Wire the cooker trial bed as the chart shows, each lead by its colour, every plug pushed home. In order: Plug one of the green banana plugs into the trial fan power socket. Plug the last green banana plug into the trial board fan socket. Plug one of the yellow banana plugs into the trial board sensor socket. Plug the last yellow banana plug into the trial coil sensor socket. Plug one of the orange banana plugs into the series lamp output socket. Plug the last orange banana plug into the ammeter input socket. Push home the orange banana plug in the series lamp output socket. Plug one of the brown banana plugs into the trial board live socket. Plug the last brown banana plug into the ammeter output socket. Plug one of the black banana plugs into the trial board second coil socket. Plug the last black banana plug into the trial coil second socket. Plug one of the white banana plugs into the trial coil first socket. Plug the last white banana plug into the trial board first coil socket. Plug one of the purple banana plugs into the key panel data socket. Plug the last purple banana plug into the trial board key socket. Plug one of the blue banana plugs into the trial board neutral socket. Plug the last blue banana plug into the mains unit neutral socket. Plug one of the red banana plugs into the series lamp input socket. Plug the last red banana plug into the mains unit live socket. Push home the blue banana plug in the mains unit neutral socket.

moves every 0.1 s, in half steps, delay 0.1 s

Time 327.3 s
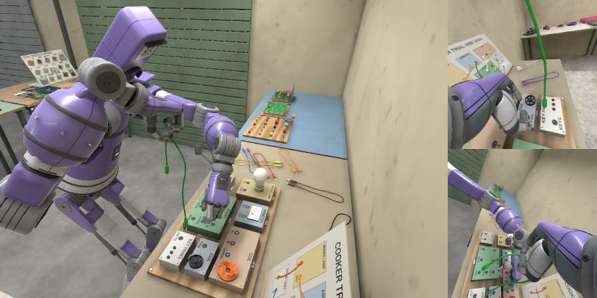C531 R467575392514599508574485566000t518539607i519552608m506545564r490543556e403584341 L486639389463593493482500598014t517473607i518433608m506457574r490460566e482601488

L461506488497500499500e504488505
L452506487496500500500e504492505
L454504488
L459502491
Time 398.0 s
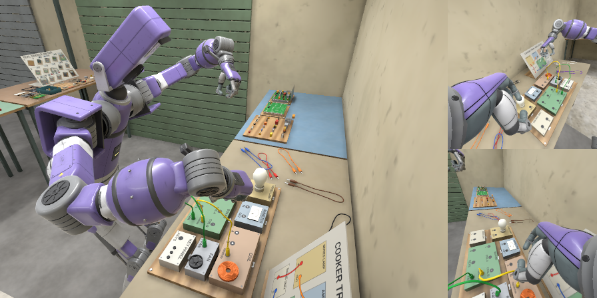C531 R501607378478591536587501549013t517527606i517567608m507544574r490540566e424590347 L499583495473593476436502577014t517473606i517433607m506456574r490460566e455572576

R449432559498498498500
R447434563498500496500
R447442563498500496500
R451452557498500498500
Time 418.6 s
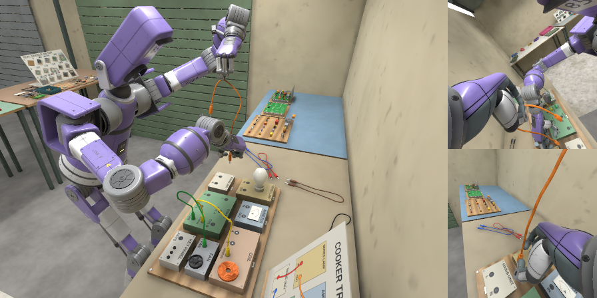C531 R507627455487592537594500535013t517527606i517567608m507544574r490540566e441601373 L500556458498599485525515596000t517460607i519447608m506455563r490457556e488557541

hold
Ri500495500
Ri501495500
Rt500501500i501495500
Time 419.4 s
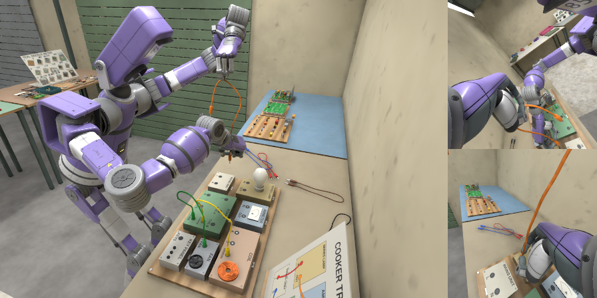C531 R507627456487592537594500535000t517535606i519554608m507544574r490540566e442601374 L500556458498599485525515596000t517460607i519447608m506455563r490457556e488557541

Rt500503500
Rt500501499i500497498
Rt501506497i502494496m500500498r500500498
Rt501510494i502490493m500500497r500500497
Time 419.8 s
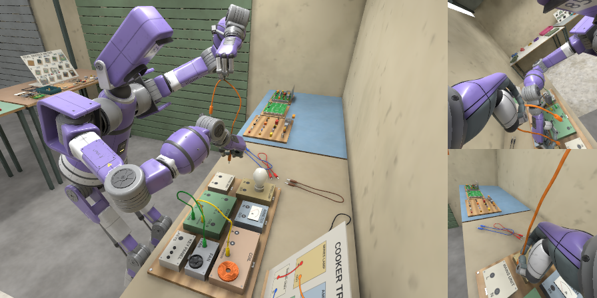C531 R507627456487592537594500535000t517536607i519553609m507544574r490540566e442601374 L500556458498599485525515596000t517460607i519447608m506455563r490457556e488557541

R500502500i502489493m500500497 L501502502
R504504499501508502500m500500497r500500497 L505516511498496501500
R510508497498516501500m500500497r500500497e500494500 L510534522496492501500e492522539
R514512496496522501500t502510495m500500497e502494501 L513550532492488500500
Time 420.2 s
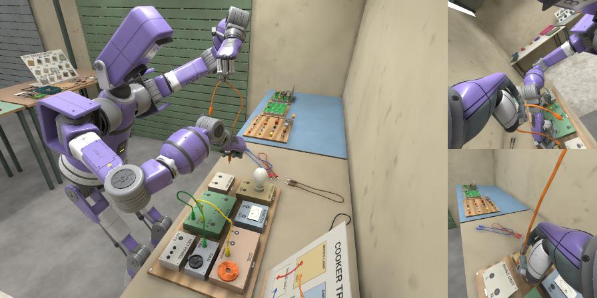C531 R507627455488592538595500531000t517536606i520553609m507544570r490540562e442601374 L500559459498599484523516596000t517460607i519447608m506455563r490457556e488558543

R517514495496526501500m500500497r500500497e503498503 L515558540490486501500
R519518495496530501500e506502507 L518568545490484501500
R523520494496534499500m500500497r500501497 L519574547490482501500
R523522494496536499500 L519578549488482503500
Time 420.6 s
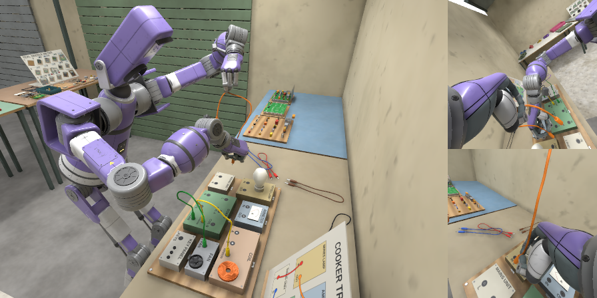C531 R511631454495593537599501511000t517536606i520552608m507544567r490541559e443600375 L504572468500597477513522597000t517460607i519447608m506455563r490457556e484567557

R523522494496534499500t502511494m500500497r500501498 L520576551488482501500
R523524494496534501500 L520578551488482501500
R521524494496534501500 L519574547488482501500
R519524495494534502500m500501499r500501499 L518568543490484501500
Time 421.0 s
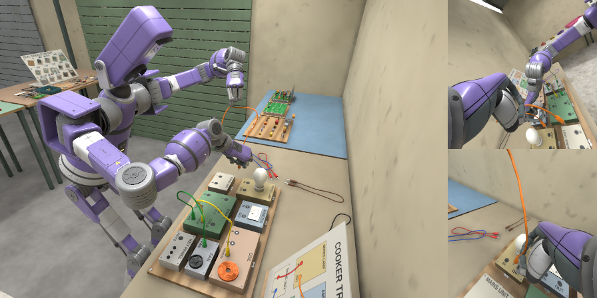C531 R517636453504594535599501485000t517536606i520552608m507544563r490542557e445603378 L508589478503595469499532595000t517460607i519447608m506455563r490457556e475578572

R517522495494534500500 L517562539492484502500
R516522498496532499500e517504526 L513552534492486502500
R512522497496530501500 L512544528494490500500
R508524500496526501500 L508534521496492499500
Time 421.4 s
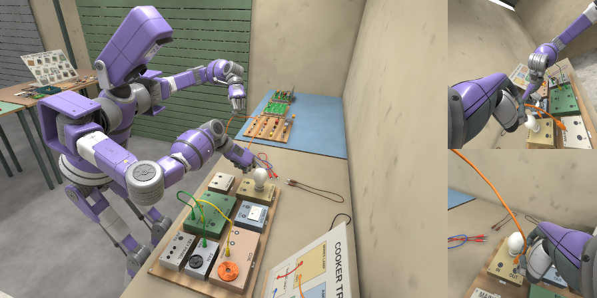C531 R521641451512595530592501461000t517536606i520552608m507545563r490543556e449605384 L512602486506593463488538592000t517460607i519447608m506455563r490457556e465584581

R506530500496520501500 L506524515498494501500
R502540499498510501500 L502514508
R500546500500504500500
R499544498
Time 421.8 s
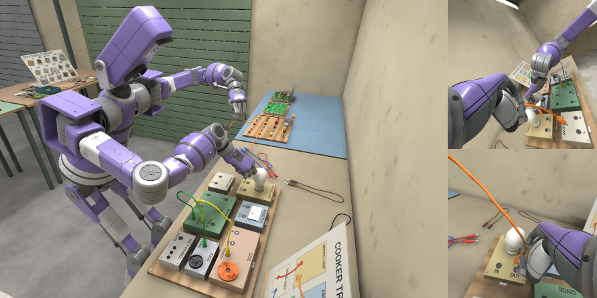C531 R522648451515595526587500450000t517536606i520552608m507545563r490543556e451608388 L513606488507592462485539591000t517460607i519447608m506455563r490457556e461585584

R500534500 L500498500
R500518500 L500498500498500501500
R500506500
hold
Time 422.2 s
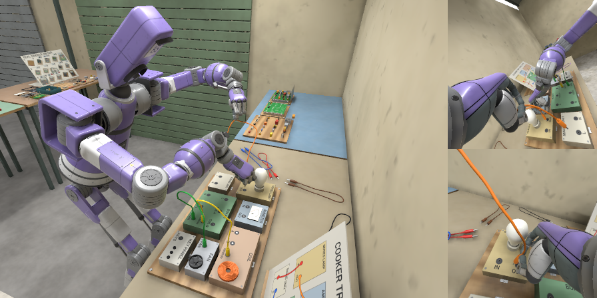C531 R522654451515595526586500450000t517536606i520552608m507545563r490543556e450612389 L513606488507592461485540591000t517460607i519447608m506455563r490457556e461585584

hold
hold
R500500500
R500500500496500501500
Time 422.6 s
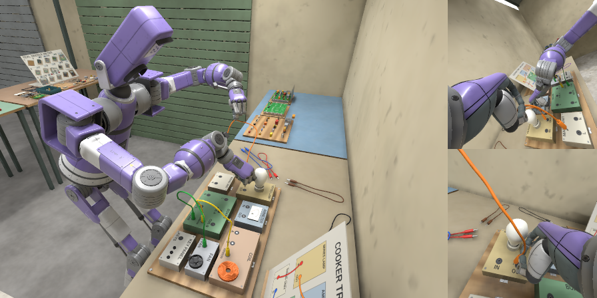C531 R522654451515595526586500450000t517536606i520552608m507545563r490543556e449612389 L513606488507592461485540591000t517460607i519447608m506455563r490457556e461585584

R500498500490500501500e510486508
R500496500486500502500
R500496500485500504500
R500496500483500505500
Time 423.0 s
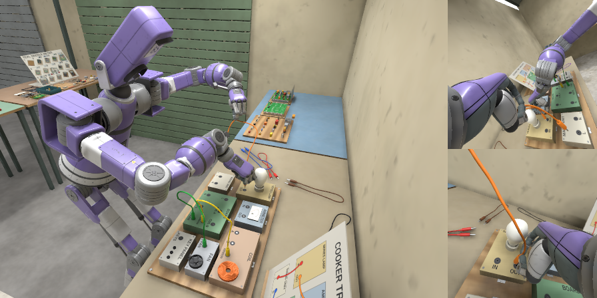C531 R522654451514597519586497450000t517536606i520552608m507545563r490543556e451610390 L513606488507592461485540591000t517460607i519447608m506455563r490457556e461585584

R499496498485500504500
R500498500486500504500
R500498500488500501500
hold
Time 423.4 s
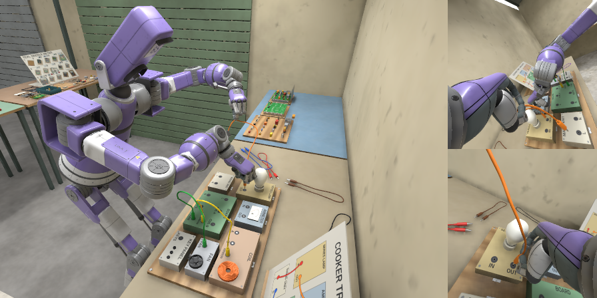C531 R522653450511599508586494450000t517536606i520552608m507545563r490543556e454607394 L513606488507592461485540591000t517460607i519447608m506455563r490457556e461585584

R500500500498500501500
hold
hold
R499502498501500502500
R499504498
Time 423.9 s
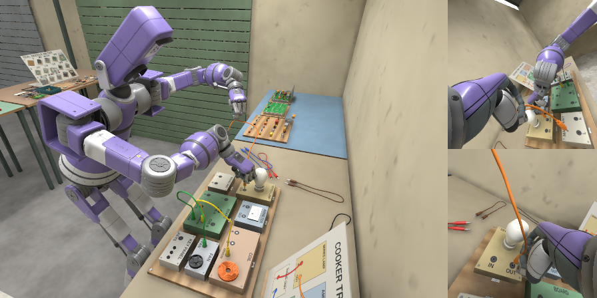C531 R522653450510599506587494450000t517536606i520552608m507545563r490543556e455607395 L513606488507592461485540591000t517460607i519447608m506455563r490457556e461585584

R501506498
R499508498
R500508500
R500508500
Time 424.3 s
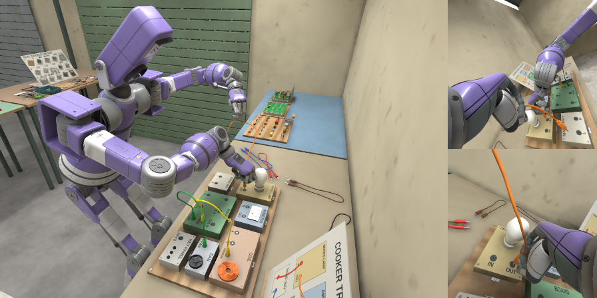C531 R522655450510599506587494450000t517536606i520552608m507545563r490543556e454607395 L513606488507592461485540591000t517460607i519447608m506455563r490457556e461585584

R500506500
R500506500
hold
hold
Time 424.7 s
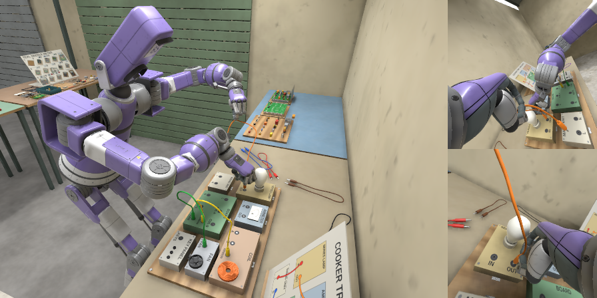C531 R522656450510599506587494450000t517536606i520552608m507545563r490543556e454608395 L513606488507592461485540591000t517460607i519447608m506455563r490457556e461585584

hold
R500510500
R500518500
R498522501
R499524502
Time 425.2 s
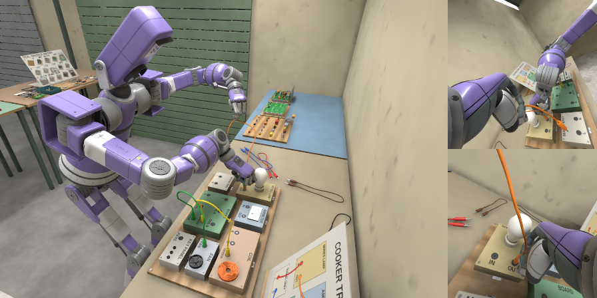C531 R522658450510599506587494450000t517536606i520552608m507545563r490543556e454609395 L513606488507592461485540591000t517460607i519447608m506455563r490457556e461585584

R497528503e499506502
R497530503
R497532505
R496536507 L502502501
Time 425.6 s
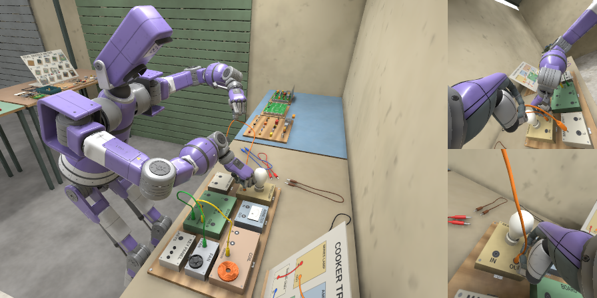C531 R522660450511599506586493450000t517536605i520553607m507545563r490543556e454610395 L512606488507592461485540591000t517460607i519447608m506455563r490457556e461585584

R496536507
hold
hold
R497532505
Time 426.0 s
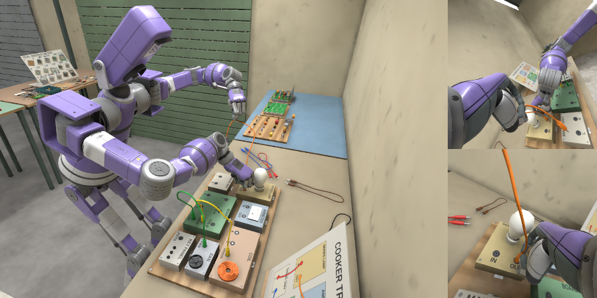C531 R522660450512599507586493450000t517536604i520554606m507545563r490543556e454610396 L512606488507592461485540591000t517460607i519447608m506455563r490457556e461585584

R499520504
R499506502
R500498500
R500492500
R500492500
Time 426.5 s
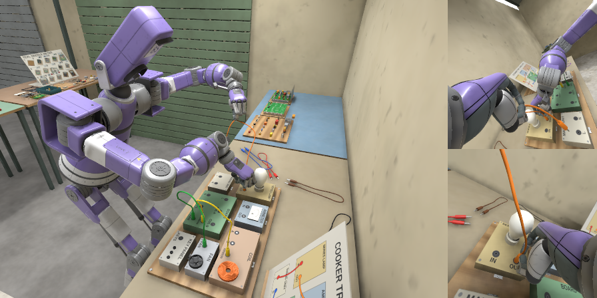C531 R522660450510599506587494450000t517536606i520553608m507545563r490543556e454610395 L513606488507592461485540591000t517460607i519447608m506455563r490457556e461585584

hold
hold
hold
hold
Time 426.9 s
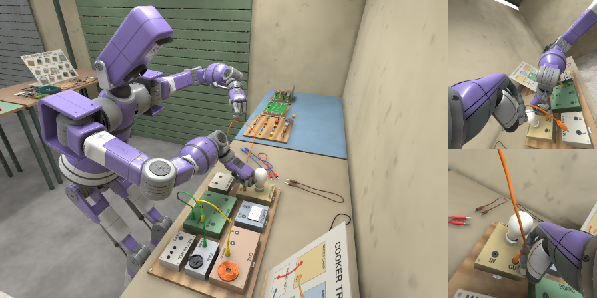C531 R522659450510599506587494450000t517537606i520552608m507545563r490543556e454610395 L513606488507592461485540591000t517460607i519447608m506455563r490457556e461585584

hold
R501500502
hold
hold
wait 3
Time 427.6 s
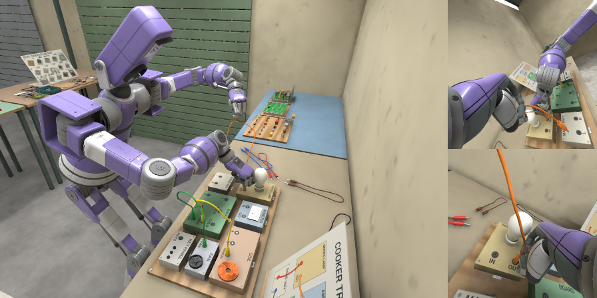C531 R522658450510599506587494450000t517537606i520552608m507545563r490543556e454610395 L513606488507592461485540591000t517460607i519447608m506455563r490457556e461585584

hold
hold
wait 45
R501506502t502510495 L504496491500496500500
R501510502t501505497i500497496m500499503r500499503 L505492480500492500500
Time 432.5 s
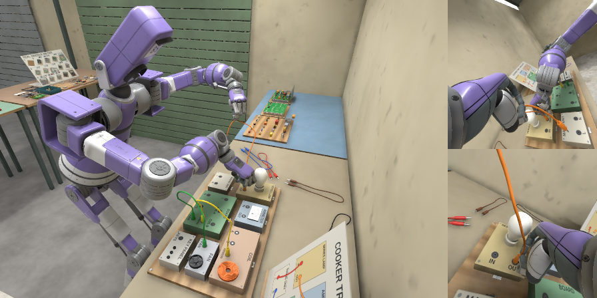C531 R522658450510599506587494450000t517537606i520552608m507545563r490543556e454610395 L513606488507592461485540591000t517460607i519447608m506455563r490457556e461585583

Rt501496500i499508499m500498507r500499505 L506490469500490500500
R499506498t500491501i498514500m500499507r500496507 L511488462498486501500
R494490487t500489502i498515501r500498507 L512484453498482501500e530488480
R488474476t500493501i499509501m499501506r500499505 L512482445501480502500e535486474
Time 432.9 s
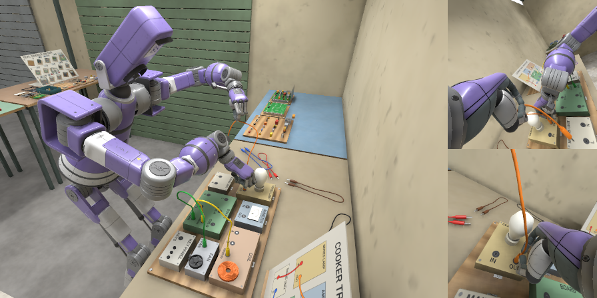C531 R522659450510599506587494450002t517534606i518559607m507543569r490541561e454610395 L514604482509592461478540589000t517460607i519447608m506455563r490457556e464585581

R488464476i500503500r500501503 L512478437501478502500e543482466
R489458480 L514476428499474502500
R483452482502496501500m500500501 L517474423498470501500t501494496i501506496
R471456475502490501500e482474455 L518474421498470501500t501493496i501507496
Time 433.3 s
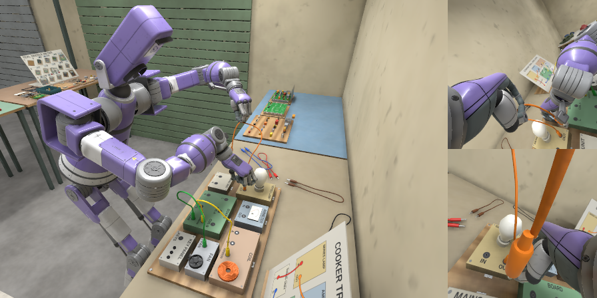C531 R519652445510599506587494450014t517527607i518568608m506544574r490540566e452606390 L517599469514592463463539584000t517460607i519447608m506455563r490457556e474581574

R453486463504480501500e462486436 L517474423499472502500t501492495m500500499
R440516452507472502500 L516476429499472502500t501491495i502508495
R440524444509468504500 L515478438498476501500t501490494i502509494
R453514438509466504500 L510480446498478501500i502510494
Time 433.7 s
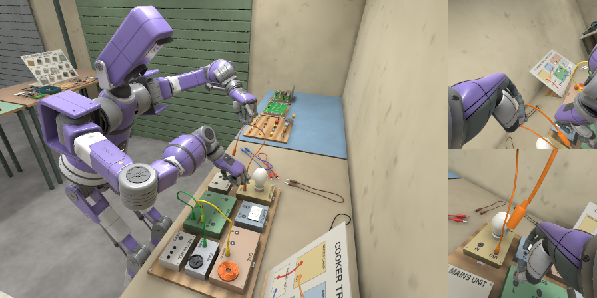C531 R510648438508599511593496462014t518526607i518568608m506544574r490540566e444604377 L521594453520592467446539574000t517460607i519447608m507455563r490457556e485576559

R471500439509466502500 L509484456498482501500t500491495i500508495e523478446
R486486440509466502500 L509488463500486500500t500494496i500506496
R502474444507466504500 L507492473500490500500t501495497i501505497
R512466445507466504500 L506494482500492500500t501495497m500500501
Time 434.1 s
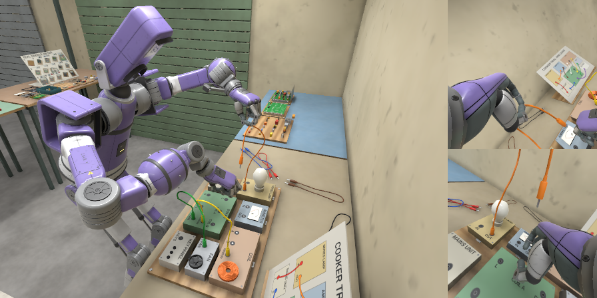C531 R502648424501598519600501490014t517526607i518568608m506544574r490540566e424601360 L524590441524592469435539565000t517460607i519447609m507455562r490457556e491571546

R524456450509466502500 L502496491
R532450456509466502500e496468493
R540446464509466502500e516472504
R545442474509466502500e531480515
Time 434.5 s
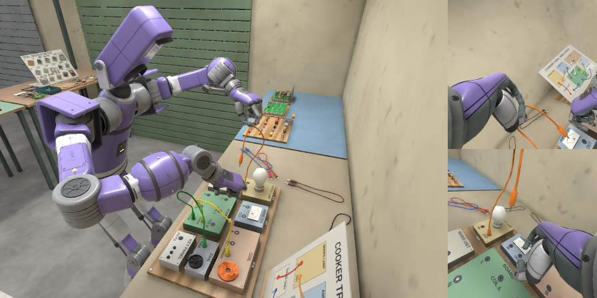C531 R507638413494597525599502516014t517526607i518568608m506544574r490540566e423594358 L524589440525592470433539563000t518460607i519447609m506455563r490457556e491571544

R550440485509464502500 L502502499
R553438496509464502500
R548446510507466502500
R546448519506468500500
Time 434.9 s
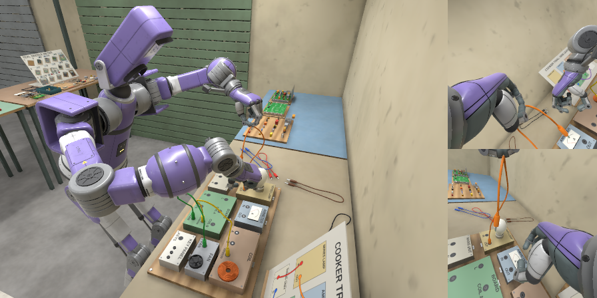C531 R516627411486595528592502538014t517526607i518568608m506544574r490540566e432592363 L524590439525592470434539564000t518460607i519447609m506455563r490457556e492571544

R540458527506472500500
R533468531506478500500
R526476528504482501500
R518482522502486501500
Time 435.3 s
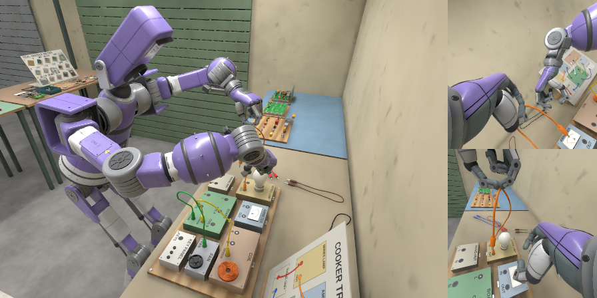C531 R525617416479593530582500557014t517526607i518568608m506544574r490540566e445588375 L524590440525592470434539564000t518460607i519447609m506455563r490457556e492571544

R509490512
R503496503500498500500
hold
hold
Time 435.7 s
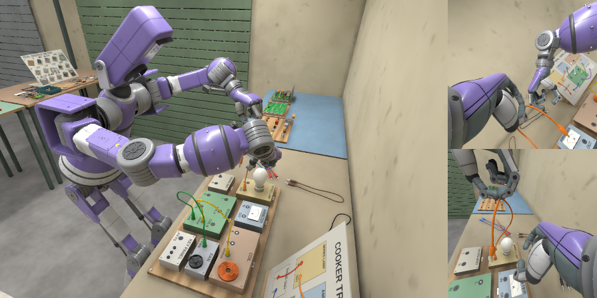C531 R527614419476593529578500562014t517526607i518568608m506544574r490540566e450586381 L524590440525592470434539564000t518460607i519447609m506455563r490457556e492571544

hold
R491502513495500505500
R480504526493500512500
R472504534492500517500
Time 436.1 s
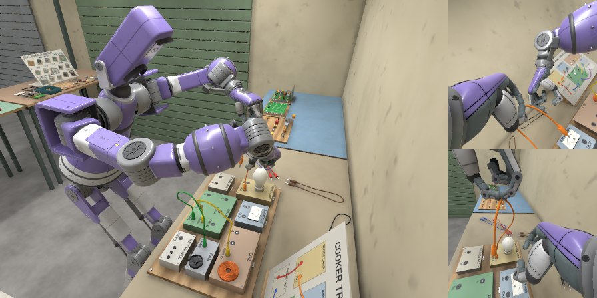C531 R526615421474593527578504563014t517526607i518568608m506544574r490540566e450586381 L524590439525592470434539564000t518460607i519447609m506455563r490457556e492571544

R470504537492500517500e498490501
R470500535494500510500e496490493
R472500534497500505500
R475500529
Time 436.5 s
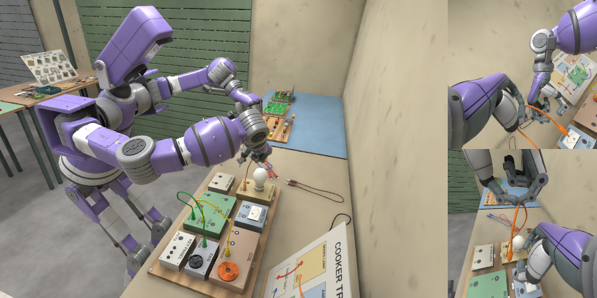C531 R519615428465591523577514562014t517526607i518568608m506544574r490540566e450585381 L524590440525592470434539564000t518460607i519447609m506455563r490457556e492571544

R479500524
R490498515
R497500505
hold
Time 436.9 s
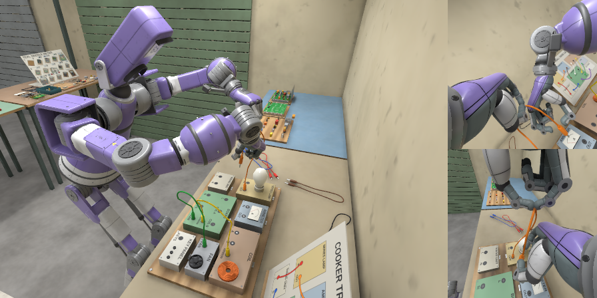C531 R516615433465591523577514562014t517526607i518568608m506544574r490540566e448585379 L524590440525592470434539564000t518460607i519447609m506455563r490457556e492571544

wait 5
Rt500505500i500495500
R501500502
Ri500495500
Ri501495500
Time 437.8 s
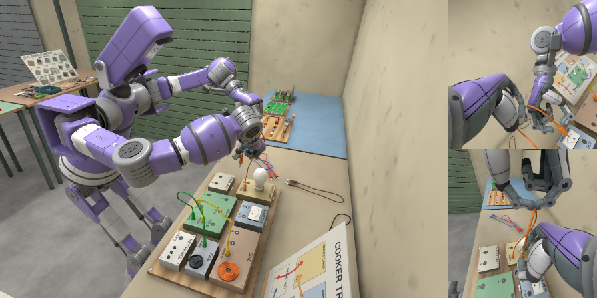C531 R516615433465591523577514562009t517530607i518564608m506544574r490540566e448585379 L524590440525592470434539564000t518460607i519447609m506455563r490457556e492571544

Rt500501500i501495500
Rt500502500i501495500
Rt500503500i500495500
Rt500503500i500495500
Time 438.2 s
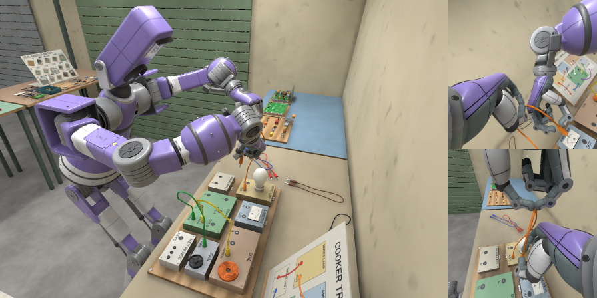C531 R516615433465591523577514562003t517533607i519558608m506544574r490540566e448585379 L524590440525592470434539564000t518460607i519447609m506455563r490457556e492571544

Rt500504500i500495500
Ri501495499
Rt500501498i500497498
Rt501504497i501495497m500500498r500500498
